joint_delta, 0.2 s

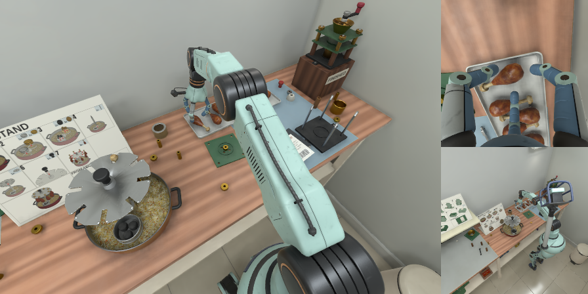R joints 11 60 43 12 71 28, 666 -87 51, 1 17 -99, 73 -67 -11, 62, tips 0 -39 146, 34 19 146, -34 20 146. Torso joints 286. Base. Head -32 52. Camera 36 170 670, 52 -33 -79, -53 -85 0

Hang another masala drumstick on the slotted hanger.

R498512505501483498500t500500500i500500500m500500500 B500500500
